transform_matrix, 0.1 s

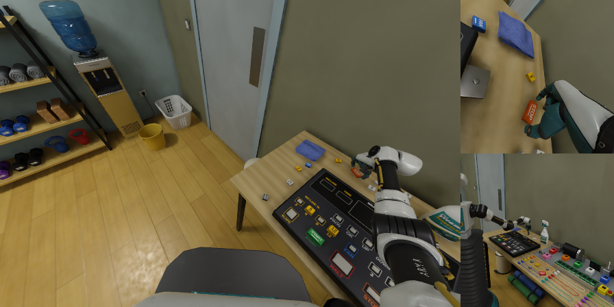R 551 -595 26, 4 -25 -97, 99 16 0, 40, tips 15 9 125, 15 83 126, 7 44 74, -10 40 66, -22 39 59. Base. Camera 76 -2 649, 66 4 -75, 5 -100 0
matrix: -0.160 0.986 0.040 0.551 0.954 0.165 -0.251 -0.595 -0.255 -0.002 -0.967 0.026; gripper: 0.040; thumb: 0.015 0.009 0.125; index: 0.015 0.083 0.126; middle: 0.007 0.044 0.074; ring: -0.010 0.040 0.066; little: -0.022 0.039 0.059
base: 0.000 0.000 0.000

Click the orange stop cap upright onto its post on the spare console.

matrix: -0.159 0.986 0.039 0.553 0.954 0.164 -0.252 -0.595 -0.255 -0.003 -0.967 0.015; gripper: 0.036; thumb: 0.015 0.010 0.125; index: 0.015 0.079 0.126; middle: 0.007 0.043 0.074; ring: -0.010 0.041 0.066; little: -0.021 0.039 0.060
